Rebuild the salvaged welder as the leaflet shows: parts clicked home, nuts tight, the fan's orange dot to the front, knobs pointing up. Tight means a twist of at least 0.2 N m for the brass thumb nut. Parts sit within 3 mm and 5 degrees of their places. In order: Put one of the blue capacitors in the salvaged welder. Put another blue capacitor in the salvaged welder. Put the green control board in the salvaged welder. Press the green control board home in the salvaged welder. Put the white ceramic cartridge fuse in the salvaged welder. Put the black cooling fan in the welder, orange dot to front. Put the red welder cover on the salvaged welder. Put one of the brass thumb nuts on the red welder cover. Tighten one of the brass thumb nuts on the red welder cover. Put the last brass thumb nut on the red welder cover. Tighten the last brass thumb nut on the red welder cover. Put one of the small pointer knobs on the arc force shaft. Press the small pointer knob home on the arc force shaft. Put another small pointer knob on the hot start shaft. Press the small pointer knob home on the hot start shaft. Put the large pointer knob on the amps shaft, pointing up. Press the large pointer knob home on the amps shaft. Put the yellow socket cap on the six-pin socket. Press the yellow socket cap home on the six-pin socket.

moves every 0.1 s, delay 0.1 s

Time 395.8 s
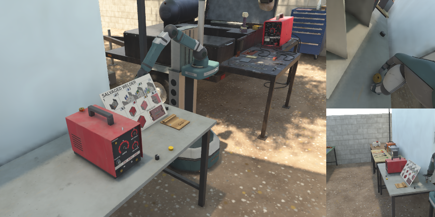C526 R439696656500600500416500445026t516518624i516575625m506543575e511578707

R500500500
Rt500505500i500495500
hold
hold
Rt499504500i499495500
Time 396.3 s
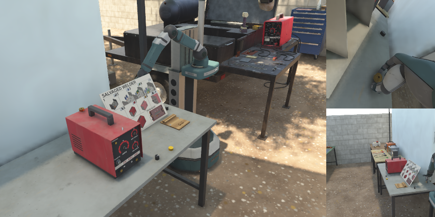C526 R439696656500600500416500445022t516521624i516572625m506543574e511579707

Ri499495500
Rt500503500i500495500
Rt500504500i500494500
Rt500504500i500494500
Rt500504500i500494500
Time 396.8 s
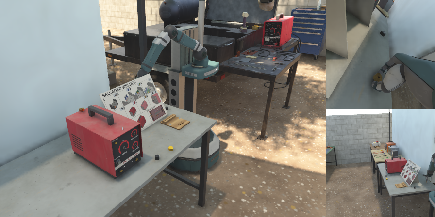C526 R439696656500600500416500445013t515527624i515565626m506543574e511579707

Rt500499500i500498499
Rt500506499i501493498m500500499
Rt501512497i502488496m501500497
R500499500t501517495i502485495
R500495500m500500497
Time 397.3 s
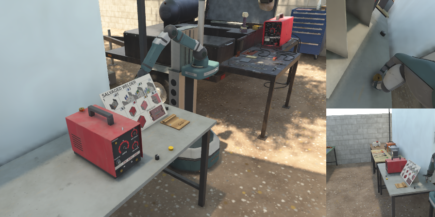C526 R439696656500600500416500445010t515528624i515562625m506543573e511579707

R500489500t502516495i503485495m500500497
R500482500m500500497
R501478500m500500497
R500477500
R500479500t502515496m500500497
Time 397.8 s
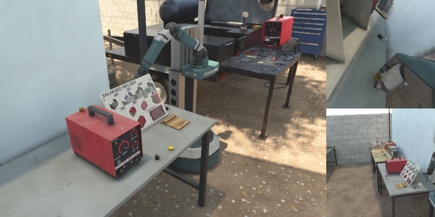C526 R439688656500600500416500445009t515529624i516562625m507543568e514575709

R500487500
R501495500m500500497
hold
R500500500
Rm500501498
hold
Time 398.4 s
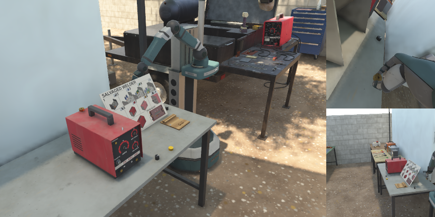C526 R439684656500600500416500445009t515529624i517562625m507543565e516571710

R506494504
R518485512
R530475520
R538468526
R543466525
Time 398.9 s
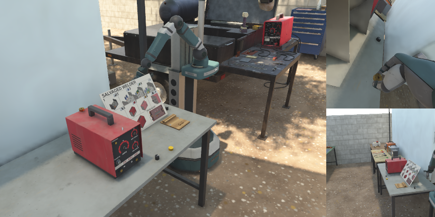C526 R448676662499600500416499445010t515529624i517562625m507544563e522564714

R548468521500498499500
R553473510501495498500
R556480497502492497500
R557488484502489497500
R557495474503487497500
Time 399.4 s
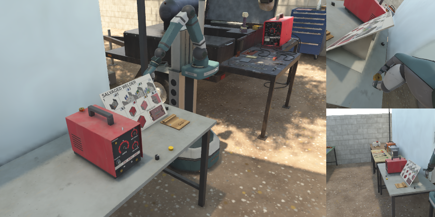C526 R474662667501600501421501439010t515529624i517562625m507544563e543549726

R557499468503486496500t503516496i501485495m500501500
R556500466503485496500
R556500463503484497500
R555500461503484497500
R545501455502486497500
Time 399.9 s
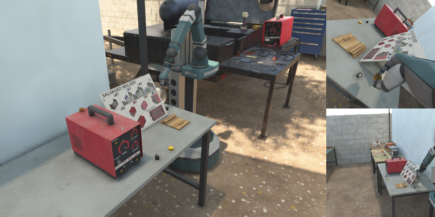C526 R503662652504600507440508420010t517529624i515562625m507545563e553546725

R530501446502488498500
R512500442501492499500
R496500444500496499500
R488500452
R487500462500499500500
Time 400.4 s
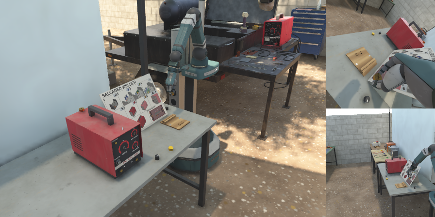C526 R511662628505599511453512412010t517529624i515562625m507545563e551552711

R491500475
R496500489
hold
Rt500515495
R500500500
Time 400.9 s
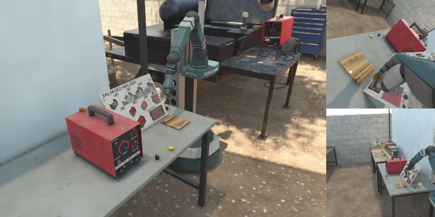C526 R507662617505599511454512412010t517529624i515562625m507545563e548557703

B500500503
B500500512
B500500526
R501500500 B500500540
B500500552
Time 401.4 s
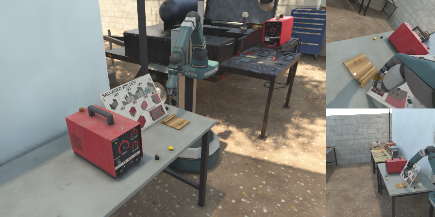C526 R514662615505599511459512410010t516529624i515562625m507545563e549557703

R501499500 B500500561
B500500569
B500500574
R500500500 B500500577
B500500576
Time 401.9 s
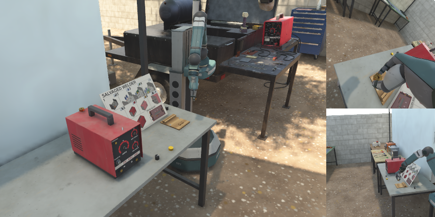C526 R549662608502599512482512402010t516529624i515562625m507545563e562556702

R501500500 B500500573
B500500568
R500500500 B500500561
B500500551
B500500538
